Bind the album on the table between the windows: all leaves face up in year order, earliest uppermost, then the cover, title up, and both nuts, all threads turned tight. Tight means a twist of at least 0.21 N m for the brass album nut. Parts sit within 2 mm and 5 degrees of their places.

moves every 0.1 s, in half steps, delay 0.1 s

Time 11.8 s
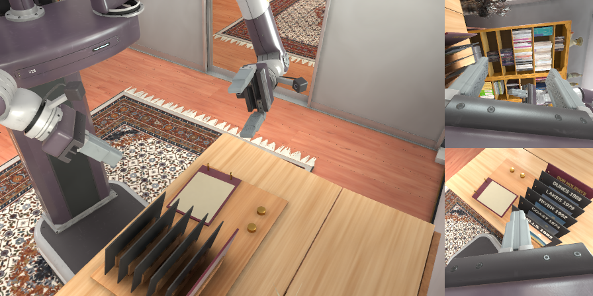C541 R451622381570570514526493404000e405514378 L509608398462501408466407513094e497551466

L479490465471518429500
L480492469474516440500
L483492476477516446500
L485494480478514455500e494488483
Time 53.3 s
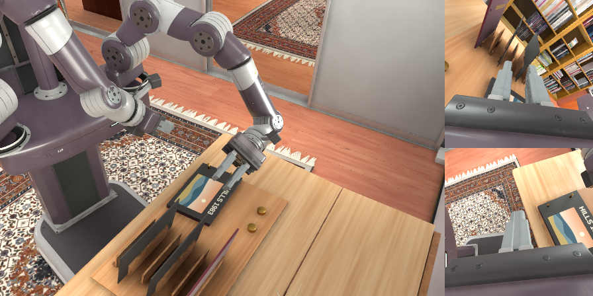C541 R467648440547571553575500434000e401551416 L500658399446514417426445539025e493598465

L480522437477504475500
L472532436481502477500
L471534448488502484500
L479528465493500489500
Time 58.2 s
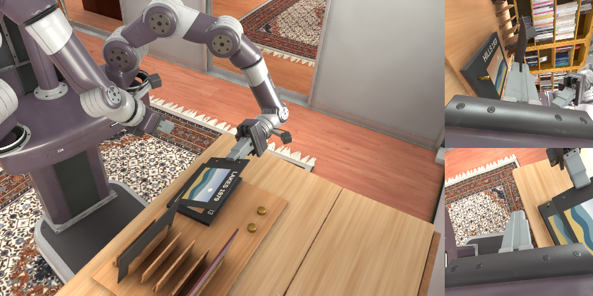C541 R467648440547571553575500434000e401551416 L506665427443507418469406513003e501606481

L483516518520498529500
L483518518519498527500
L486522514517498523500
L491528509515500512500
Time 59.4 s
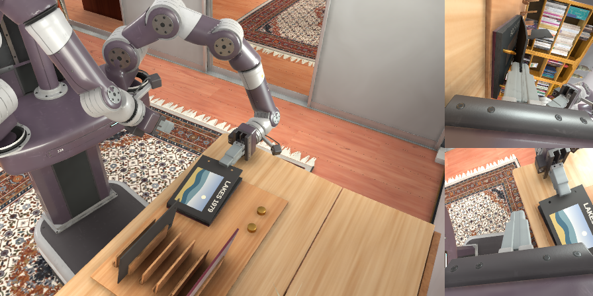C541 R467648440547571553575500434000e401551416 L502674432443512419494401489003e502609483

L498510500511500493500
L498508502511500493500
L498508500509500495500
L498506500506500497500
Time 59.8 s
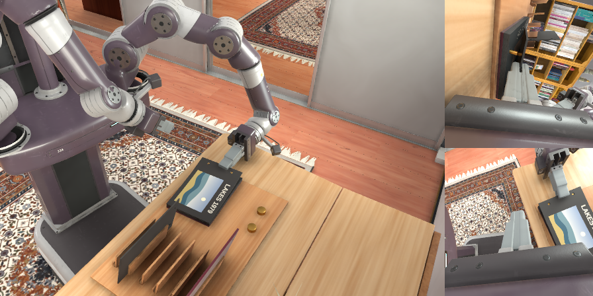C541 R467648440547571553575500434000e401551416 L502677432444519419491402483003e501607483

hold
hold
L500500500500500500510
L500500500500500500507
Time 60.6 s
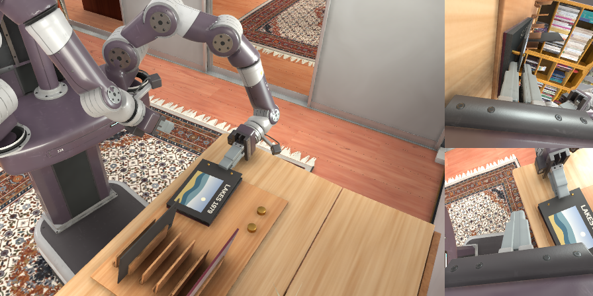C541 R467648440547571553575500434000e401551416 L502677433445522420490403480009e501606483

L512494528
L506480517500500498500
L495468503502500498500
L487472488
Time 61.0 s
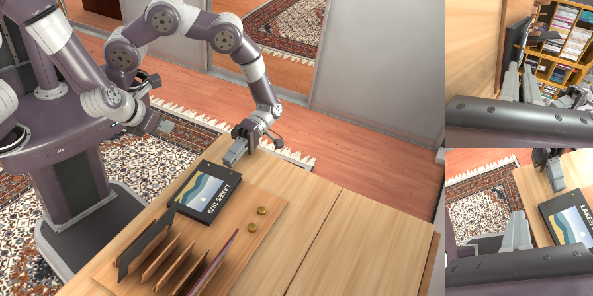C541 R467648440547571553575500434000e401551416 L504675437445523420489403480009e502605487

L485486480
L490496483
L495500493500500498500
hold
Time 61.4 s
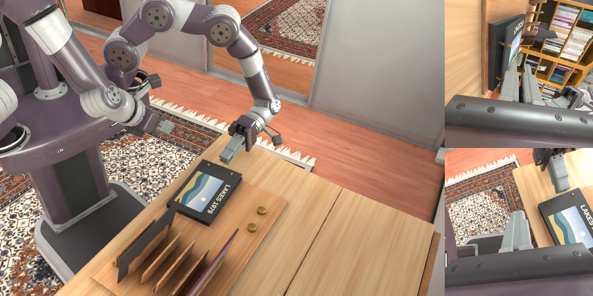C541 R467648440547571553575500434000e401551416 L502671434445524420489403479009e500600485

hold
L497508494
L493516489
L491518491
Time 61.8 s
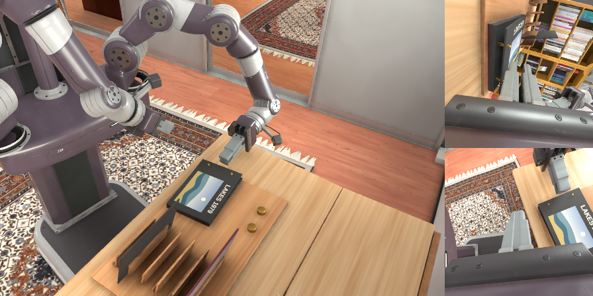C541 R467648440547571553575500434000e401551416 L502671434445524420488403479009e500600484

L495516495
L496512497
L497508495500500500516
L495496493497502495500
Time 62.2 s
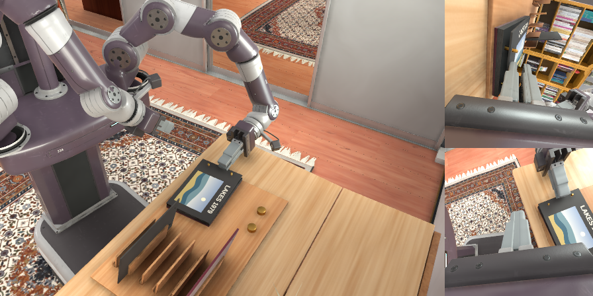C541 R467648440547571553575500434000e401551416 L501675432445524420488403479009e500603483

L491482493491502489500
L487468488485504480500
L486458484479506475500
L486452484475506472500
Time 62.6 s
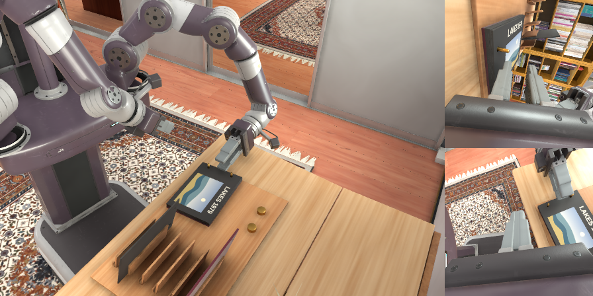C541 R467648440547571553575500434000e401551416 L500671431446524420480403485025e498600482

L484452482475506472500
L483454479476506470500
L483460477475506472500
L482472471475506472500
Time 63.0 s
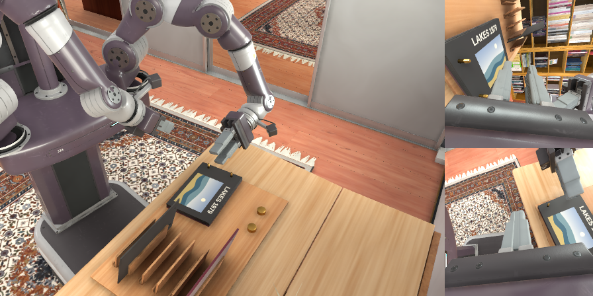C541 R467648440547571553575500434000e401551416 L497661427447521418460408502025e494592480

L479484465475506472500
L477494459476506470500
L476502454476506470500
L476506452476506470500
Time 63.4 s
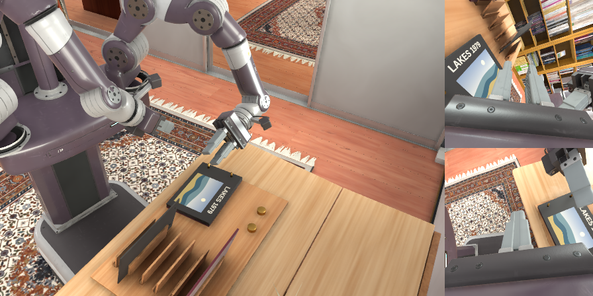C541 R467648440547571553575500434000e402551416 L493657419447518417442421520025e490589476

L476508452475506472500
L474508454475504472500
L476506452476504470500
L476508452476506470500
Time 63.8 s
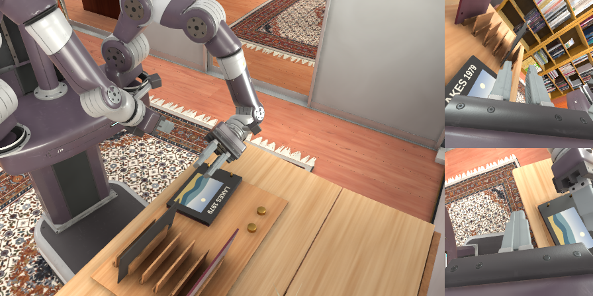C541 R467648440547571553575500434000e401551416 L488658409447514417429439535025e488592470

L474510450475506472500
L467522445477504475500
L464534441481504477500
L468534451488502484500
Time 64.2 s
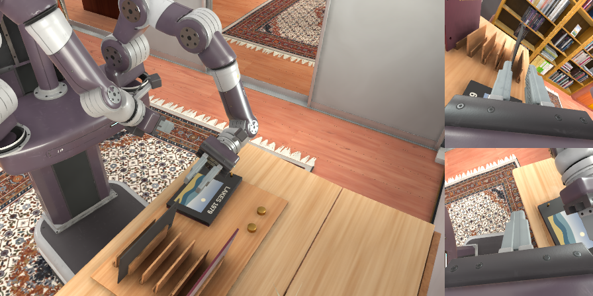C541 R467648440547571553575500434000e401551416 L482660398446511417420462547025e485596462

L476528467493500491500
L488516484
L497506495498500498500
hold
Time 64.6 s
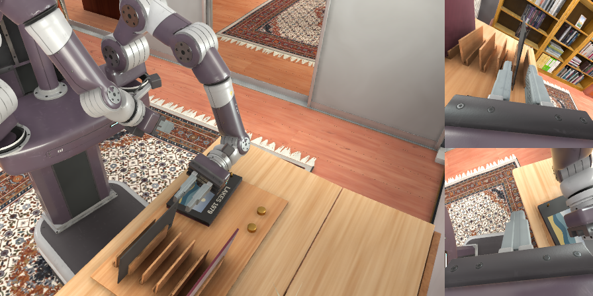C541 R467648440547571553575500434000e401551416 L478665390445510417418472550025e483601457

L498502500
L496502497
L490502486
L483502474
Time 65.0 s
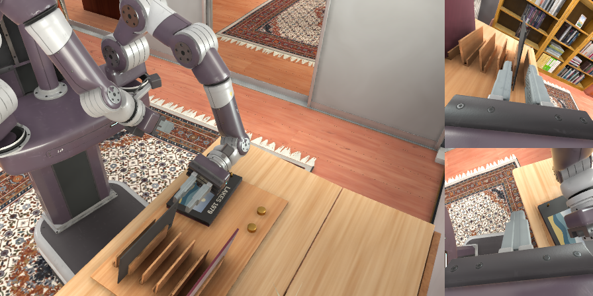C541 R467648440547571553575500434000e401551416 L477665390445510417418473551025e483601456

L480502469500502498500
L482502471
L488502482
hold
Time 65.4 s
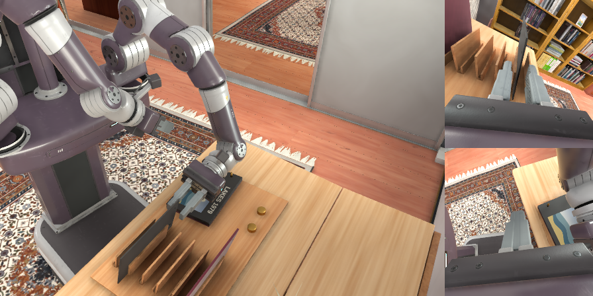C541 R467648440547571553575500434000e401551416 L474666384444510418419473552025e481601453

hold
L498502502500500500475
hold
hold
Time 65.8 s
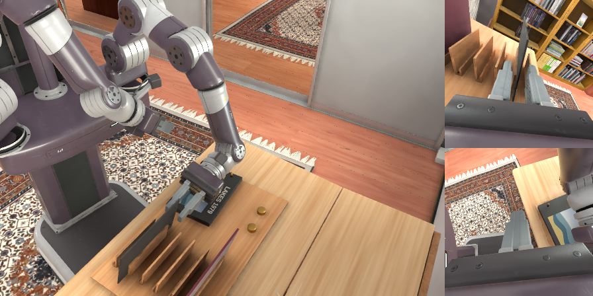C541 R467648440547571553575500434000e401551416 L474666383445510417419473551013e481601452

hold
hold
hold
L509488507
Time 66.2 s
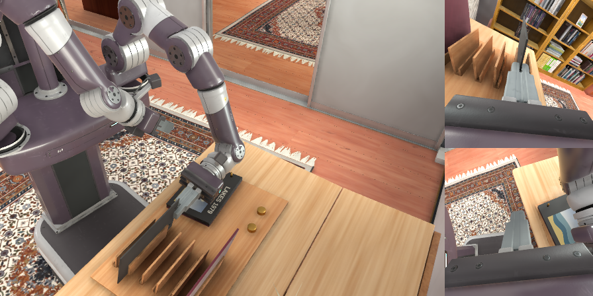C541 R467648440547571553575500434000e401551416 L473666383444510417419473551003e481601452

L520472519
L533460537
L543460554
L551470570
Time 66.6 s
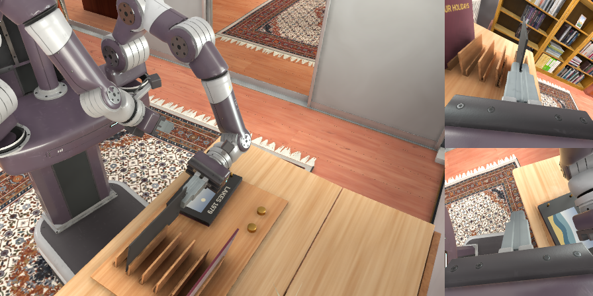C541 R467648440547571553575500434000e401551416 L479659389445511417418473551003e482597456

L556484580
L557490584
L557492586
L557492586
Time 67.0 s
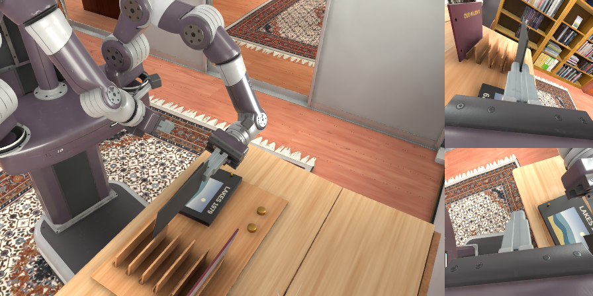C541 R467648440547571553575500434000e401551416 L490656406445511417418473551003e487594467

L553494584500500502500
L543498570505500509500
L529504552510500517500
L516510532515498524500
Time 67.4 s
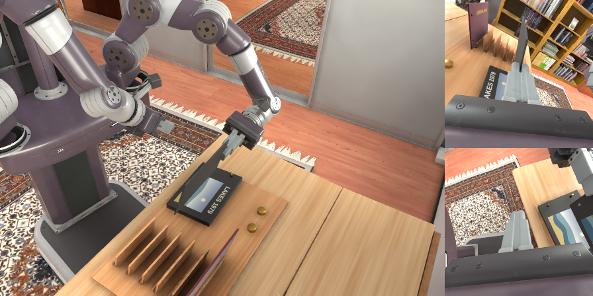C541 R467648440547571553575500434000e401551416 L501654422445510417419468550003e493595478

L504516517518498529500
L497516508520498529500
L497516508522496529500
L497518508522496531500
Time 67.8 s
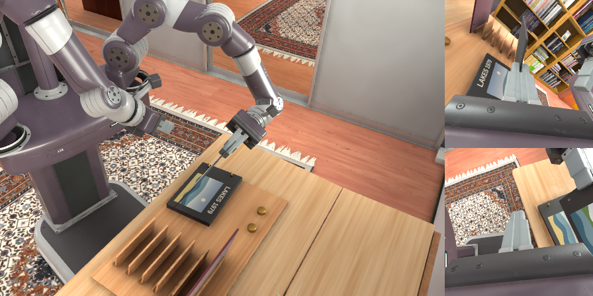C541 R467648440547571553575500434000e401551416 L502657426444510418428446543003e495598480

L499516508520498531500
L499516508520498531500
L497516508520496531500
L497516508520496531500
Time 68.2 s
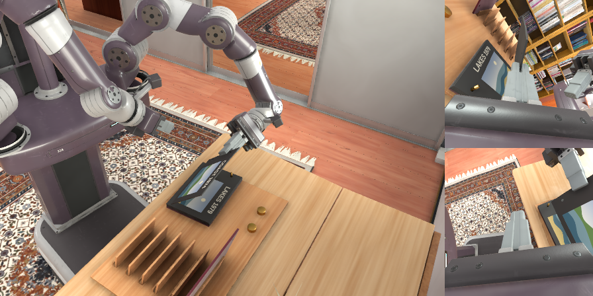C541 R467648440547571553575500434000e401551416 L502661428444509418442425532003e497600481

L499516508520498529500
L499516508522498529500
L497516508522496531500
L497516508520496531500
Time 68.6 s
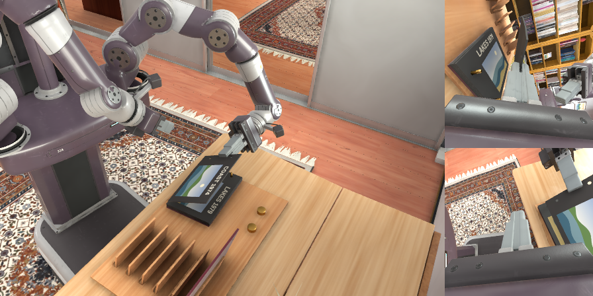C541 R467648440547571553575500434000e401551416 L502664429443509418460410518003e499603482

L497516508520496531500
L499516508520498529500
L499518508520498529500
L499518508521498527500
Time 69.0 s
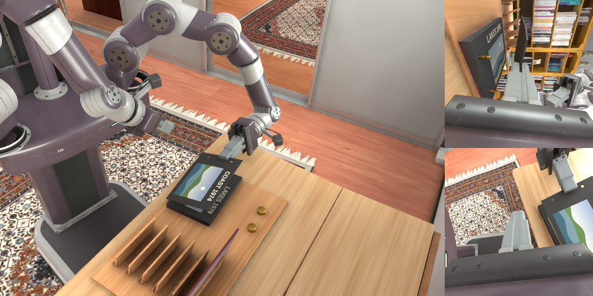C541 R467648440547571553575500434000e401551416 L502667431444508418482402503003e500605483

L497522506519498523500
L497528504515498510500
L498534502512498502500
L498524500
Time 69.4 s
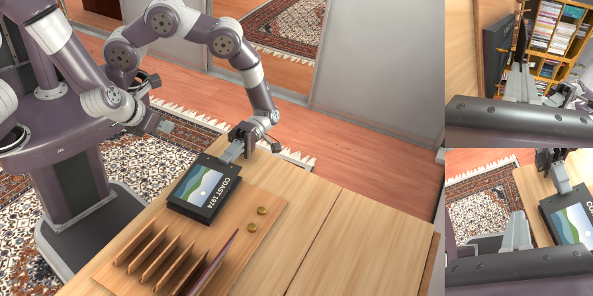C541 R467648440547571553575500434000e401551416 L502672432444510418495401491003e501608484

L498510500502500498500
hold
hold
L498506500502500498500
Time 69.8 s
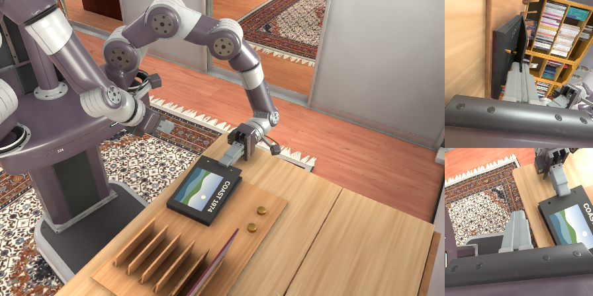C541 R467648440547571553575500434000e401551416 L502674432444512418494401489003e502609484

L500512500505500497500
L500514500509500495500
L498510500511500493500
L498506500
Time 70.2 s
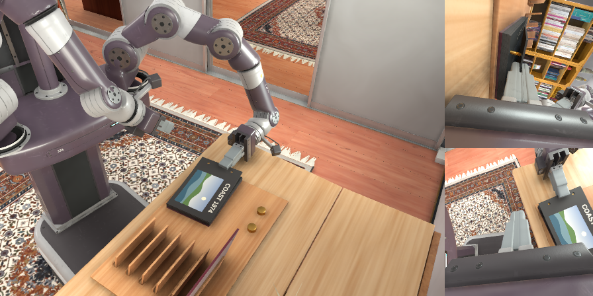C541 R467648440547571553575500434000e401551416 L502676432444517419492401485003e502609483

L498502500
hold
hold
L498502500500500500510
L498502500500500500507
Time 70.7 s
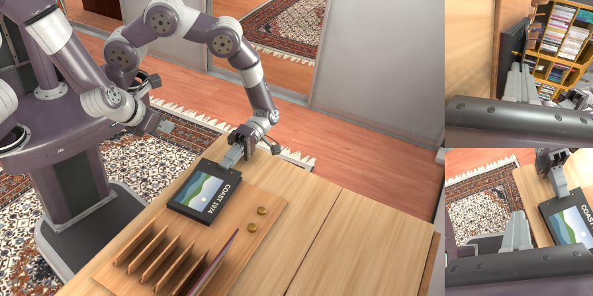C541 R467648440547571553575500434000e401551416 L502676432445519419491402483003e501607483

hold
hold
L501500504
L505500509
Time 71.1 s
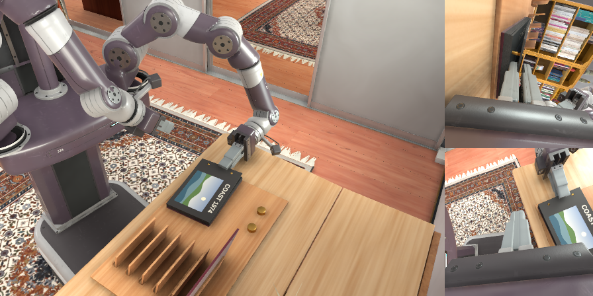C541 R467648440547571553575500434000e401551416 L502677432445519419491402483009e501607483

L508498517
L513498526
L511488524502500498500
L502474512506502497500
